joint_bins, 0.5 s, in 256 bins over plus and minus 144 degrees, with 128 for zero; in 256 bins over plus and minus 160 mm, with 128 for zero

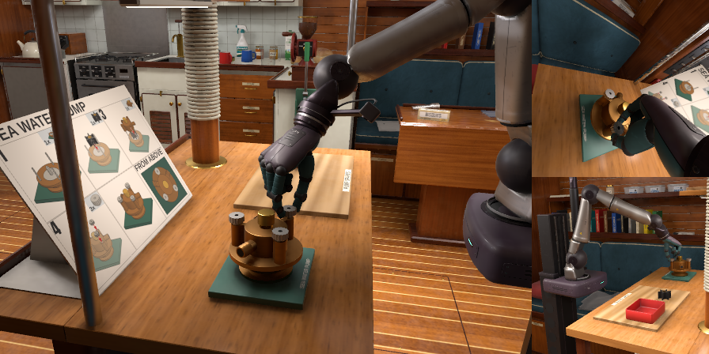R joints -19 17 9 98 24 34 -44, 489 292 113, 0 -1 -100, 58 82 -1, 8, tips 15 31 124, 15 64 125, 7 44 66, -10 40 59, -21 40 54. Torso joints 580. Base. Camera 342 964 432, 25 -90 -36, -96 -27 1

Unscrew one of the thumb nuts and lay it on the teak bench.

133 144 137 105 123 164 88 0 128 128 128 128 128 128 128 129 126 128 129 127 128 129 127 128 128 128 128
